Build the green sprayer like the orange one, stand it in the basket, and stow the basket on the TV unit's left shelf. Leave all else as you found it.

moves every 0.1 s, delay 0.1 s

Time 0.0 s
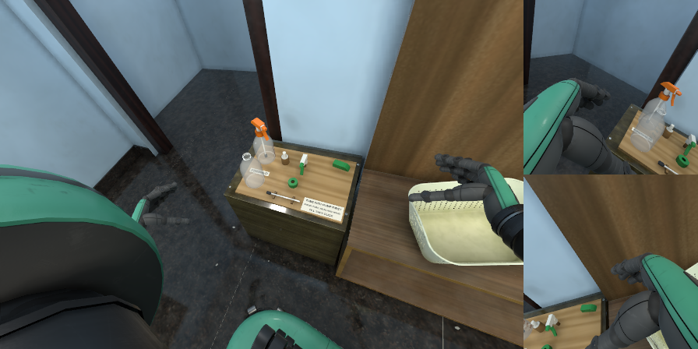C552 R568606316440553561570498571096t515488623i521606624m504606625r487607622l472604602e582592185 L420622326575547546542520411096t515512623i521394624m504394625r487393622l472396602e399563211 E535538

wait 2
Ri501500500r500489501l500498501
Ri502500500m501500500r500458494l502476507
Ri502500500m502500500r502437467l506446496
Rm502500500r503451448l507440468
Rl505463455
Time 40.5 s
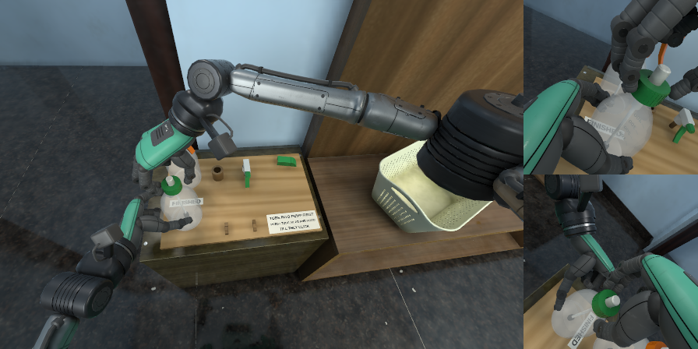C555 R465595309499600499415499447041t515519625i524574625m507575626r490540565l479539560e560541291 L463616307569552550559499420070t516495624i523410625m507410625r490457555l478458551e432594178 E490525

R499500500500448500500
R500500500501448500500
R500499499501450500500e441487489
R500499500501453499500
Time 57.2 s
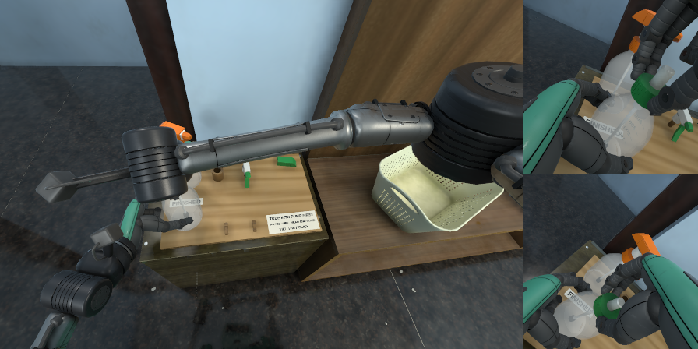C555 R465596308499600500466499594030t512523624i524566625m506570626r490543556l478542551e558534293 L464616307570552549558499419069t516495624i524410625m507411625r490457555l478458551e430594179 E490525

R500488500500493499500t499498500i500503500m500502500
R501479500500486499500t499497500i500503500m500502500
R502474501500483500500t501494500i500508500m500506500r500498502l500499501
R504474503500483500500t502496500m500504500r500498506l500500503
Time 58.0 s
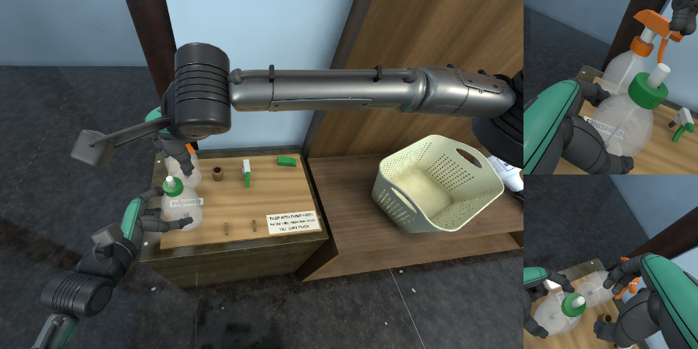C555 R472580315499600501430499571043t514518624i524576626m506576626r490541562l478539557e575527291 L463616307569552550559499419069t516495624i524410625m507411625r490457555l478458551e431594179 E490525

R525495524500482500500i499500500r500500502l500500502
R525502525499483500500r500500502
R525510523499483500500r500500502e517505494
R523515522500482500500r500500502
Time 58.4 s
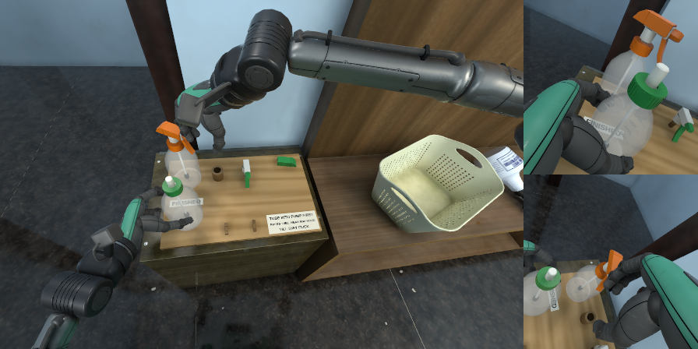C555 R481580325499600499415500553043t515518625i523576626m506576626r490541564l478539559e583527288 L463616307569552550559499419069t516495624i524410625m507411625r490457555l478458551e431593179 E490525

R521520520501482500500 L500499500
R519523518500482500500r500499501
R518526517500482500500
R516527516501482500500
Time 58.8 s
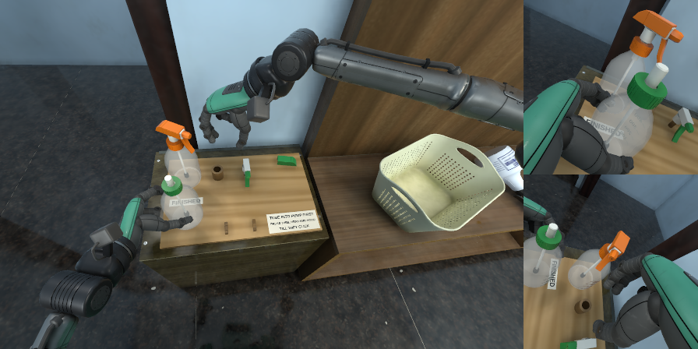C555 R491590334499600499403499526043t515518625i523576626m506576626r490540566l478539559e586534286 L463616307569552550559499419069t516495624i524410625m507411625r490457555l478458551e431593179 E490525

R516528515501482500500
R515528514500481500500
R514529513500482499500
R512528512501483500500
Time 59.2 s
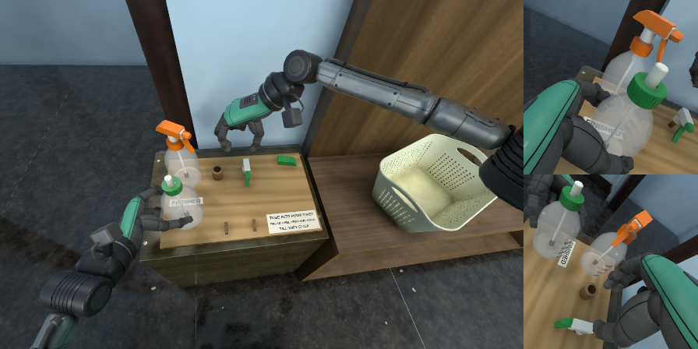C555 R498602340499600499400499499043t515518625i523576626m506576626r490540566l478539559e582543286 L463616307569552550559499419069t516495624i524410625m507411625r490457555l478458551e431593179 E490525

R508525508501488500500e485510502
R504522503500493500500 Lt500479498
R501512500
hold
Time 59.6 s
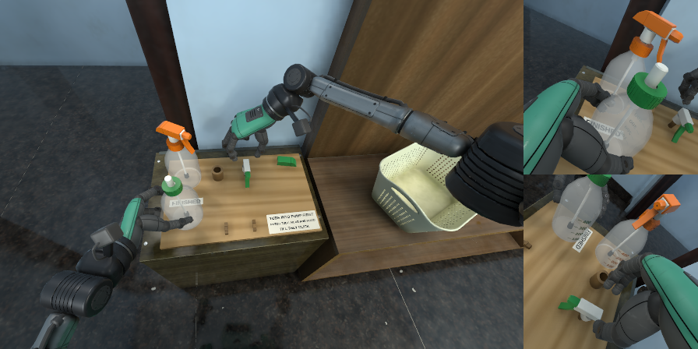C555 R500612342499600499401499487043t515518625i523576626m506576626r490540566l478539559e577547287 L463616307569552550559499419069t516495624i524410625m507411625r490457555l478458551e431593179 E490525

R500499500
hold
R500501500t500503500i500497500m500496500
R501508501501500499500t500505500i500495500m500494500
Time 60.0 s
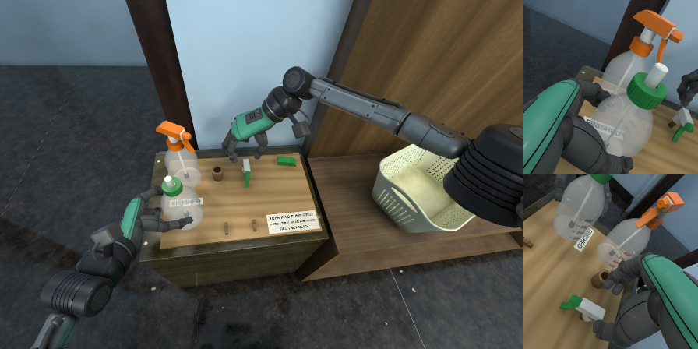C555 R500612342499600499401499487043t515518625i523576626m506576626r490540566l478539559e577547287 L463616307569552550559499419069t516495624i524410625m507411625r490457555l478458551e431593179 E490525

R502514501t500505500i500495500m500494500
R501515500501501500500t500505500i500495500m500495500
R500513500t500504500i500496500
R500510500t500505499i500497499m500496499
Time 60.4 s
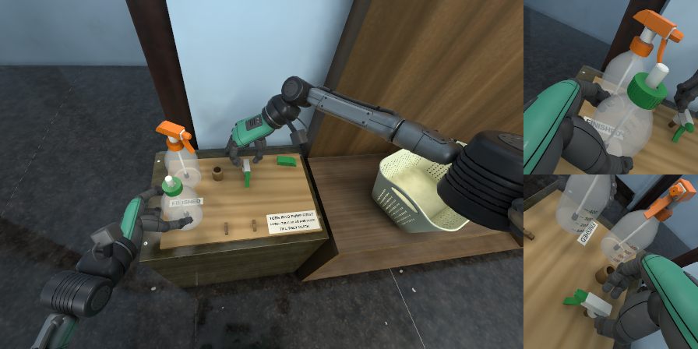C555 R501618343500600500401500488029t515524625i523569626m506568626r490540566l478539559e576550286 L463616307569552550559499419069t516495624i524410625m507411625r490457555l478458551e431593179 E490525

R500509500t500502500i500499500m500499500
hold
Rm500501500
R500499500
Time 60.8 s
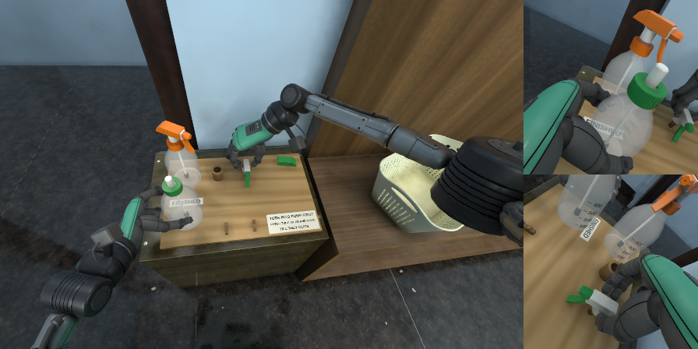C555 R501620343500600500401500488026t515526625i523568626m506567626r490540566l478539559e575551286 L463616307569552550559499419069t516495624i524410625m507411625r490457555l478458551e431593179 E490525

hold
Rt500503500i500497500m500497500
Rt500506500i500495500m500495500
Ri500494500m500495500
Rt500505500i500494500m500495500
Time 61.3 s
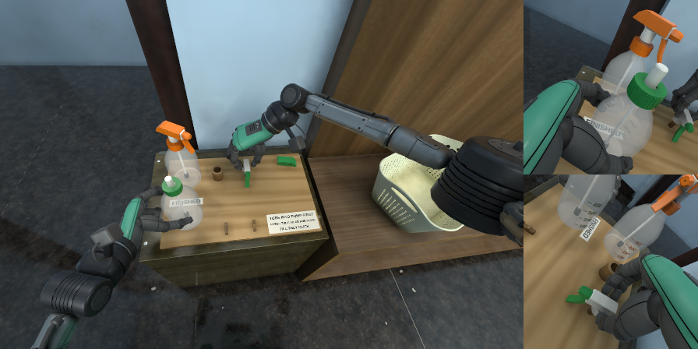C555 R501621343500600501401500488019t515530625i523564626m506564625r490540566l478539559e575551286 L463616307569552550559499419069t516495624i524410625m507411625r490457555l478458551e431593179 E490525

Rt500505500i500494500m500495500
Rt500501500i500494500m500494500
Rt500506498i500497499m500497499
Rt501517494i499494497m499494496r500500498l501500498
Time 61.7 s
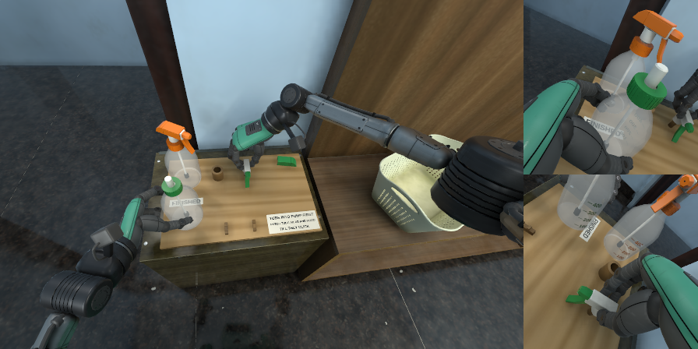C555 R501620343500600501401500488013t515531625i524559626m507559626r490540566l478539559e575551286 L463616307569552550559499419069t516495624i524410625m507411625r490457555l478458551e431594179 E490525

Rt503526489i498490495m499491494r500500497
Rt503526489i498488495m499489494r500500497l501500497
R500497499t503525490i498487495m499488494r500500497
R500488500t502524491m499487494r500500497l500500498
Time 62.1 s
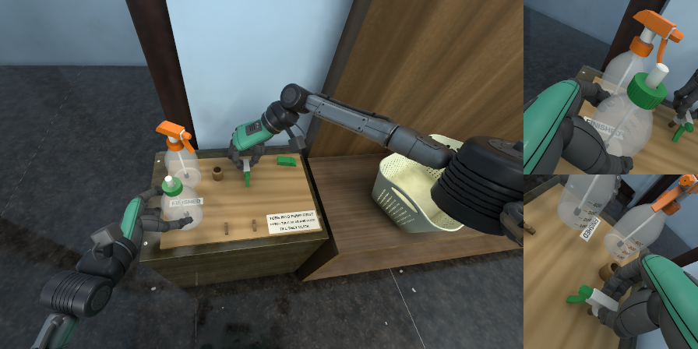C555 R501621343500600501401500488010t515535624i524560625m506560625r490540563l479539557e575551286 L463616307569552550559499419069t516495624i524410625m507411625r490457555l478458551e431593179 E490525

R500478499i497486495r500500497l500500498
R497472493r500500497l500501498e511485502
R494471485500499500500
R488472474500497500500t503525490r500501497l500501498
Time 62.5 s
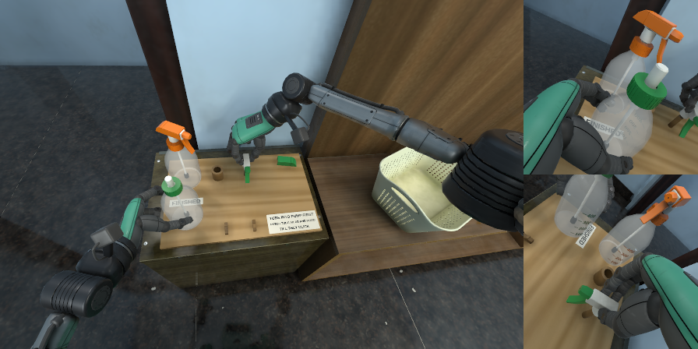C555 R500613341499600501401500488010t515534624i523559625m506560625r490540560l479540554e578547286 L463616307569552550559499419069t516495624i524410625m507411625r490457555l478458551e431593179 E490525

R483473463500496500500
R480474458500495500500
R478476458500495500500m500488495r499501499l500501498e506487500
R476475460500496500500
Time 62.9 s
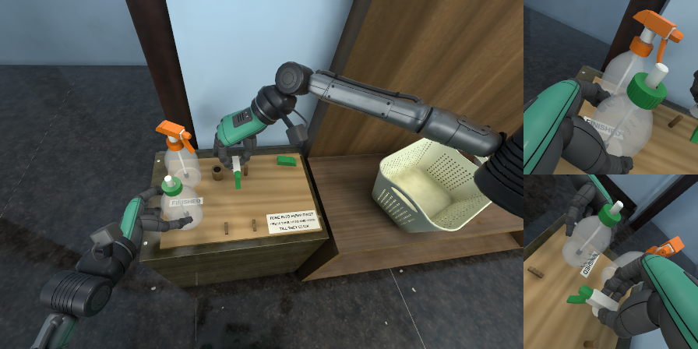C555 R492600325499600501402500481010t515534624i523559625m506560625r491541557l479541552e584541286 L463616307569552550559499419069t516495624i524410625m507411625r490457555l478458551e431593179 E490525

R473472464499496500500
R469470471499495500500r500502499
R465468480500495500500
R463470488500496500500e470485511
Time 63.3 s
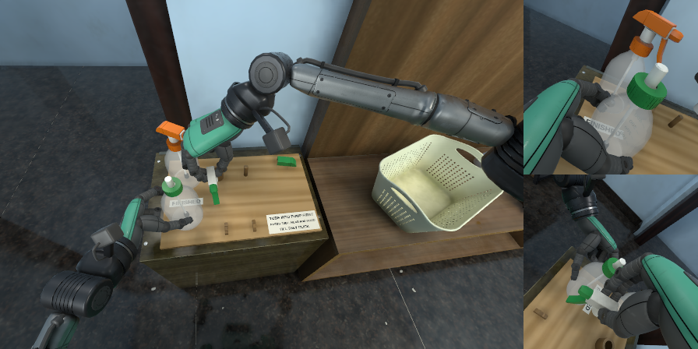C555 R480588311500600501403500475010t515534624i523559625m506560625r490542556l478542551e578536289 L463616307569552550559499419069t516495624i524410625m507411625r490457555l478458551e431594179 E490525

R465474493499497500500
R474487496499497500500
R484500498 Lt499479499
R493503499
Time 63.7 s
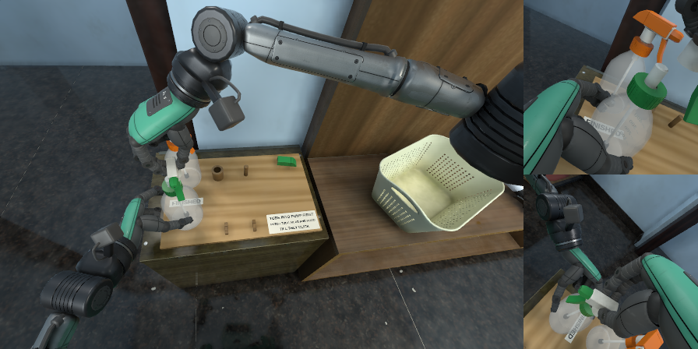C555 R467579308500600500405500470010t515534624i523559625m506560625r490543556l478542551e567533292 L463616307569552550559499419069t516495624i524410625m507411625r490457555l478458551e431594179 E490525

hold
R500499500501500501500
hold
hold
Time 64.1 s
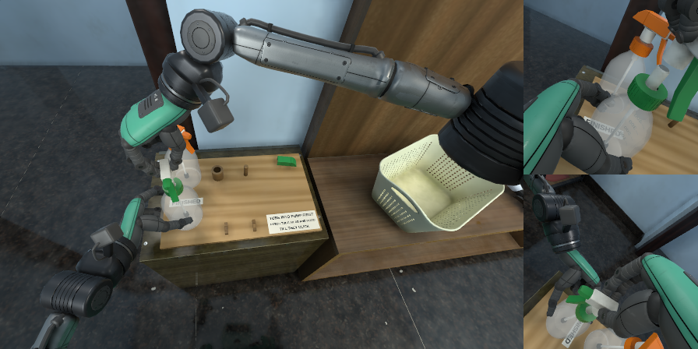C555 R465580308499600501405499470010t515534624i523559625m506560625r490543556l478542551e567533292 L463616307569552550559499419069t514495624i524410625m507411625r490457555l478458551e431593179 E490525

hold
R499501498500500501500 Lt502479499
R498502497499501502500
R499502498
R500502499
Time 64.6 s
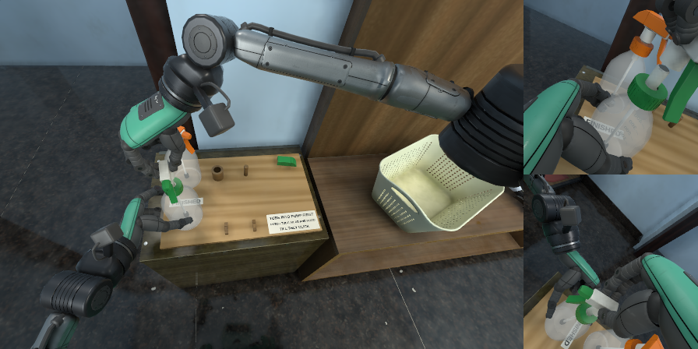C555 R465581307497600500404498471010t515534624i523559625m506560625r490543556l478542551e568534292 L463616307569552550559499419069t515495624i524410625m507411625r490457555l478458551e431593179 E490525

R500504499
R500505500
R500505500
R500504500
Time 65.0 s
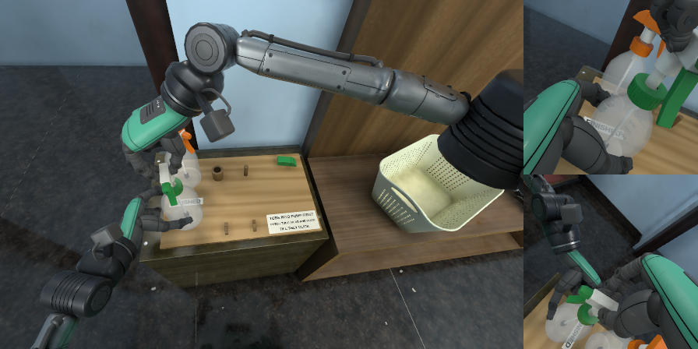C555 R465583307497600500404497471010t515534624i523559625m506560625r490543556l478542551e568535292 L463616307569552550559499419069t515495624i524410625m507411625r490457555l478458551e431593179 E490525

R500505499
R500506500
R500507500
R500509500
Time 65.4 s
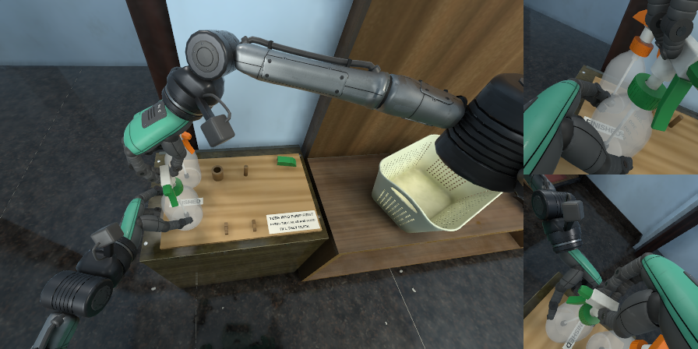C555 R465584307497600500404497471010t515534624i523559625m506560625r490543556l478542551e567536292 L463616307569552550559499419069t515495624i524410625m507411625r490457555l478458551e431594179 E490525

R500500500 L500500500
R500495500
hold
hold
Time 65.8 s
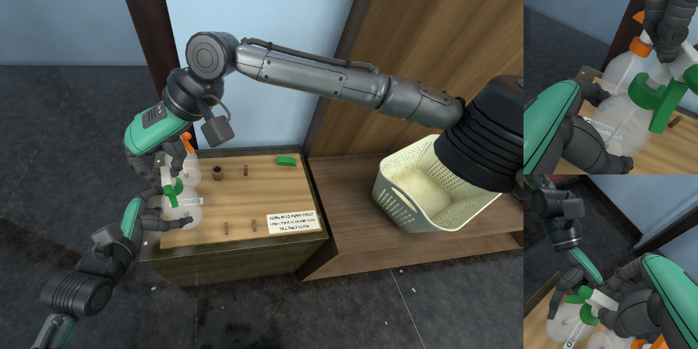C555 R465584307497600500404498471010t515534624i523559625m506560625r490543556l478542551e567536291 L463616307569552550559499419070t516495624i524410625m507411625r490457555l478458551e431593179 E490525

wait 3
R500501500
R500504500
R500506499
R500507499
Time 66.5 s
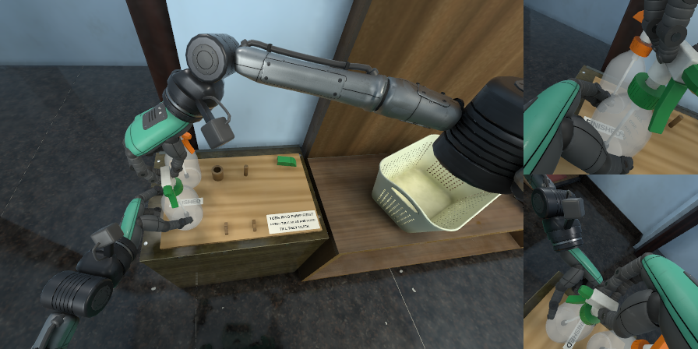C555 R465585308497600500404497471010t515534624i523559625m506560625r490543556l478542551e567537291 L463616307569552550559499419069t516495624i524410625m507411625r490457555l478458551e431594179 E490525

R501510499
R501511500
R501512500
R500513499
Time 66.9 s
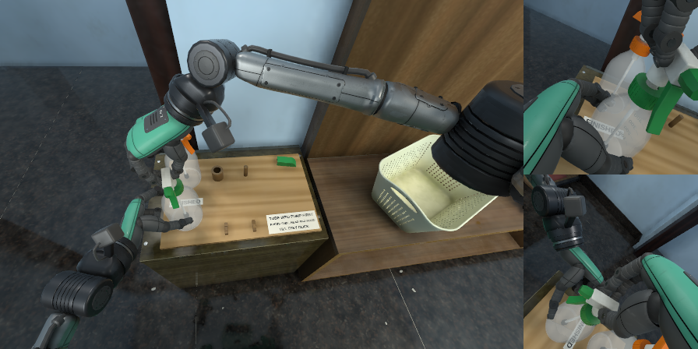C555 R465586308497600501404497471010t515534624i523559625m506559625r490543556l478542551e567538292 L463617307569552550559499419070t515495624i524410625m507410625r490457555l478458551e431594179 E490525

R500513499
R501514499
hold
hold
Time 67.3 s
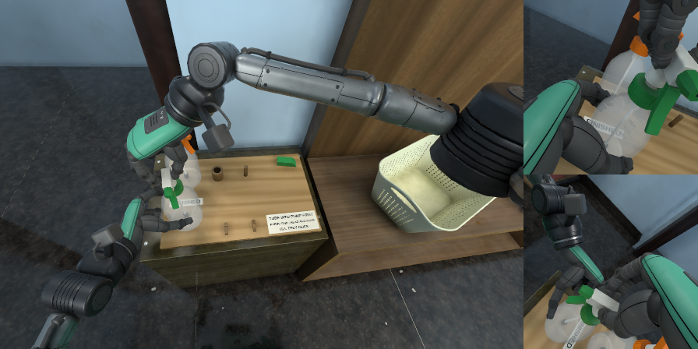C555 R464587308497600501404497471010t515534624i523559625m506559625r490543556l478542551e567538291 L463617307569552550559499419071t515495624i524409625m506410625r490457555l478458551e431594179 E490525

hold
R500500500500500500500t501514495i499493497m500494497
R500500500500499500500t500501500i500499500m500499500
Rt500499500i500501500m500501500
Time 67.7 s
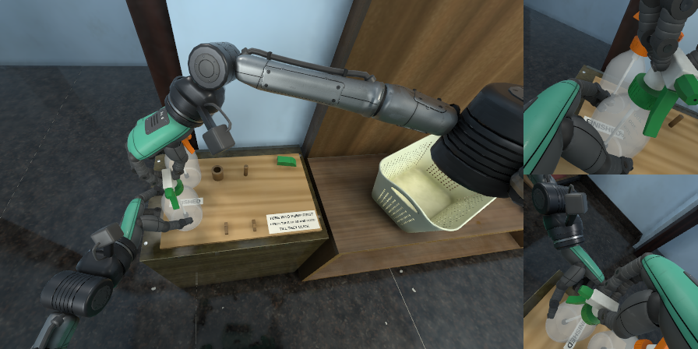C555 R465587307497600501404497471012t515533624i523559625m507560625r490543556l478542551e568538291 L463616307569552550559499419070t515495624i524410625m506410625r490457555l478458551e431593179 E490525

R500499499500499500500t500499500i500502500m500501500
R501489499500500500500t500499500i500502500m500502500
R503479499500502500500t500498500i500503500m500503500
R514476498500508500500t500493500i500507500m500508500r500499502l500499501
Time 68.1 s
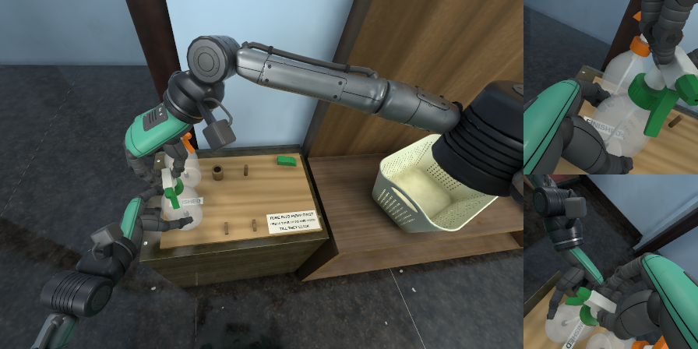C555 R465584307496600501404497471016t515531624i523562625m507562625r490543556l478542551e568537291 L464616307569552550559499419070t515495624i524410625m507411625r490457555l478458551e431593179 E490525

R526479496500515500500t500490500i500510500m500510500r500498506l500498505e533484494
R534484496500519500500r500499505l500499504e541484490
R536489495499519500500t500496500r500499503l500500504e542487486
R537492495499519500500r500498504l501499504
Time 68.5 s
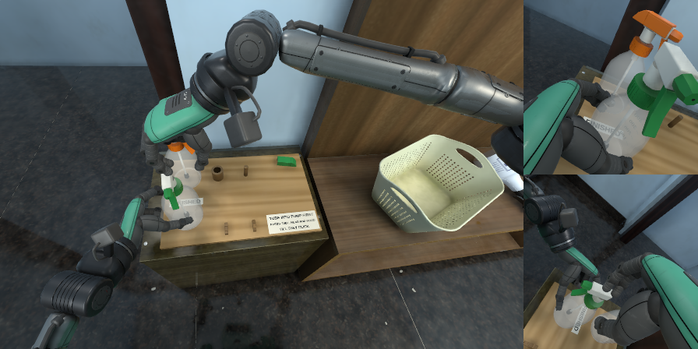C555 R478575306497600502400497496036t515521624i523572625m507572625r490541561l478540555e585530287 L463616307569552550559499419070t515495624i524410625m507411625r490457555l478458551e431594179 E490525

R538492496499519500500
R539496499499519499500l501499503
R538500503499519499500r500500502
R536506510499519499500r500501501
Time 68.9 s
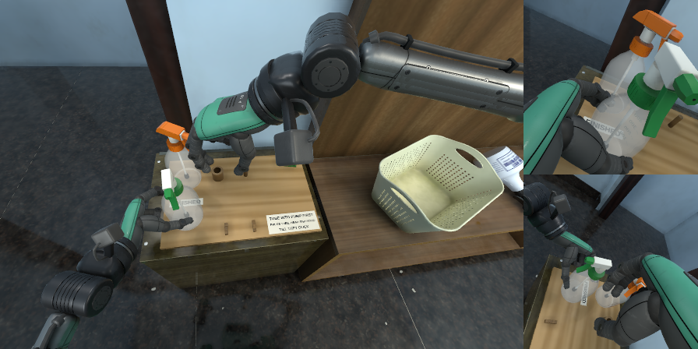C555 R495574305497600502403497525036t515521625i523572625m507572625r490539565l479539559e601528278 L463617307569552550559499419070t515495624i524410625m507411625r490457555l478458551e431594179 E490525

R532511515499519500500r500501501e523499481
R527516521499519500500
R521519525500519500500
R517522527500519499500
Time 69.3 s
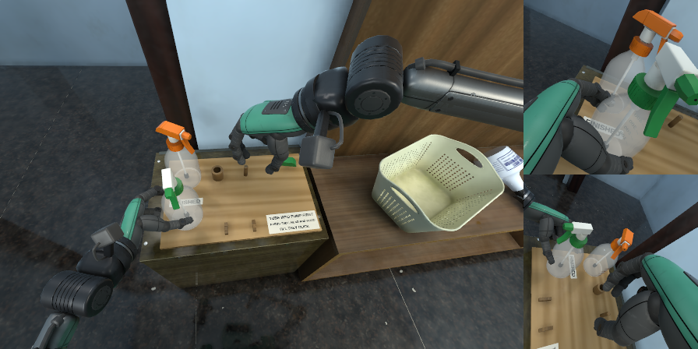C555 R507580314497600501414497552036t515521625i523572625m507572625r490540566l479539560e608529271 L463616307569552550559499419070t515495624i524410625m507411625r490457555l478458551e431594179 E490525

R515523527500519499500
R514523527500519500500
R514523528500520500500
R514522528500520500500
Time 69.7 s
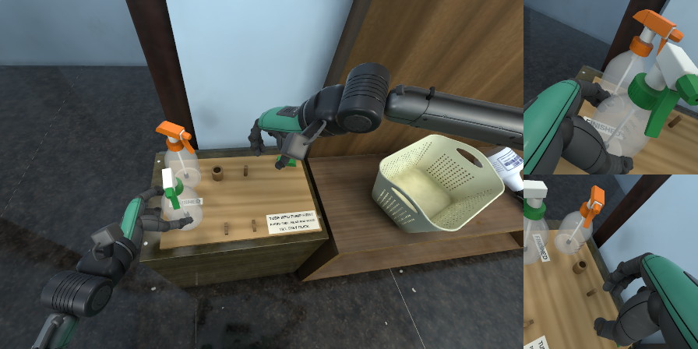C555 R514590326498600501433498574036t515521625i523572625m507572625r490540566l479539560e608533272 L463616307569552550559499419070t515495624i524410625m507411625r490457555l478458551e431594179 E490525

R513522528500519500500
R513523528500519500500e491506507
R514523528500519499500
R514522528500519499500
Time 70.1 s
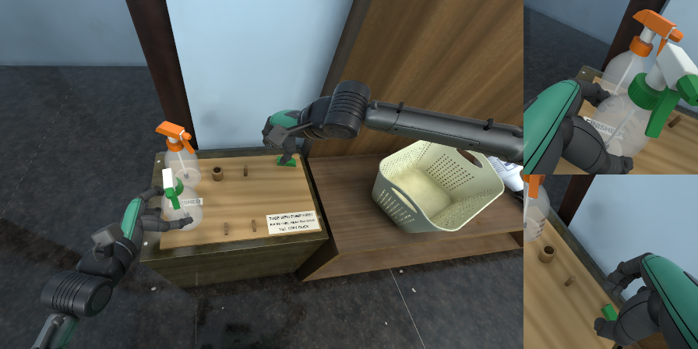C555 R520600338499600500457499590036t515521625i523572625m507572625r490540566l479539560e604536275 L463616307569552550559499419070t515495624i524410625m507411625r490457555l478458551e431594179 E490525

R514524527500519500500
R514524527500519500500
R513523527500519500500
R512524526500519500500
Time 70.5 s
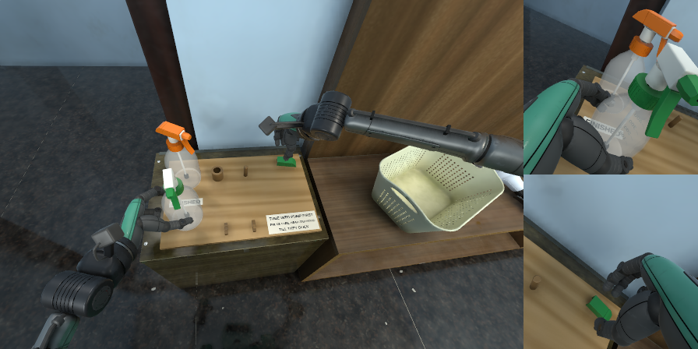C555 R526611350499600500485500599036t515521625i523572625m507572625r490540566l479539560e598542278 L463616307569552550559499419070t515495624i524410625m507411625r490457555l478458551e431594179 E490525

R511526522500518499500
R508526514501513499500e485510507
R504523507501508500500
R501513502
